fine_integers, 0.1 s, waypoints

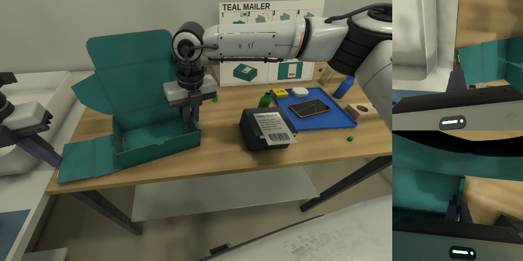R 485 -111 15, 0 1 -100, 7 -100 -1, 9. L 466 266 28, 0 -3 -100, 7 -100 3, 0. Base. Head -17 49. Camera 143 -22 402, 63 -19 -75, -29 -96 0
48488,-11100,1481,-31298,-1055,-77,905,46558,26628,2769,31058,1054,0,0,0,0,0,-2987,8512

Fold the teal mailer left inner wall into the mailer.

48373,-11540,-9,-31406,-1048,118,687,46731,26039,4545,29408,869,-29,0,1,-15,-4,-2981,8510
